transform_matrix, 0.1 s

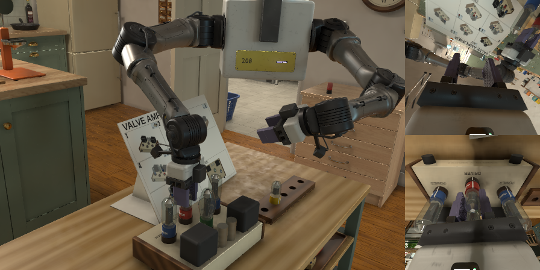R 612 -258 122, 1 1 -100, -87 49 0, 27. L 538 -55 281, -57 -71 -41, 82 -49 -30, 47. Base. Camera 1469 -243 602, -94 2 -34, 1 100 4
right matrix: -0.491 -0.871 0.006 0.612 -0.871 0.491 0.015 -0.258 -0.015 0.002 -1.000 0.122; gripper: 0.027
left matrix: -0.011 0.823 -0.568 0.538 0.506 -0.485 -0.713 -0.055 -0.862 -0.296 -0.411 0.281; gripper: 0.047
base: 0.000 0.000 0.000

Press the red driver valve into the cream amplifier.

right matrix: -0.492 -0.870 0.006 0.613 -0.870 0.492 0.014 -0.259 -0.015 0.001 -1.000 0.122; gripper: 0.042
left matrix: -0.011 0.823 -0.568 0.539 0.506 -0.485 -0.713 -0.055 -0.862 -0.295 -0.411 0.281
